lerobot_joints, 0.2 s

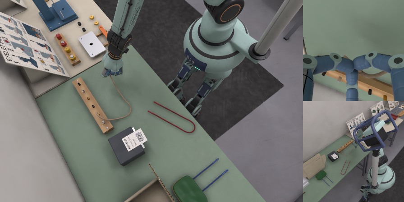R joints 21 29 119 -40 3 -54, 456 -206 67, 32 -21 -93, 30 95 -11, 1, tips 0 -7 128, 8 3 132, -9 2 132. Torso joints 276. Base. Camera 602 326 856, -24 -33 -91, -76 65 -4
{"j1.pos": 21.0, "j2.pos": 29.4, "j3.pos": 119.1, "j4.pos": -40.4, "j5.pos": 3.1, "j6.pos": -53.7, "grip.pos": 0, "thumb_x.pos": 0.0, "thumb_y.pos": -7.3, "thumb_z.pos": 128.4, "index_x.pos": 8.2, "index_y.pos": 2.9, "index_z.pos": 131.5, "middle_x.pos": -8.7, "middle_y.pos": 2.4, "middle_z.pos": 131.6, "t1.pos": 276.4, "forward.pos": 0.0, "left.pos": 0.0, "turn_left.pos": 0.0}

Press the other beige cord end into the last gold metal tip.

{"j1.pos": 22.4, "j2.pos": 28.3, "j3.pos": 120.4, "j4.pos": -40.0, "j5.pos": -5.2, "j6.pos": -41.1, "grip.pos": 0, "thumb_x.pos": 0.0, "thumb_y.pos": -0.8, "thumb_z.pos": 123.9, "index_x.pos": -7.3, "index_y.pos": -4.6, "index_z.pos": 117.5, "middle_x.pos": 7.8, "middle_y.pos": -4.1, "middle_z.pos": 117.6, "t1.pos": 276.4, "forward.pos": -0.2, "left.pos": -0.1, "turn_left.pos": 0.0}
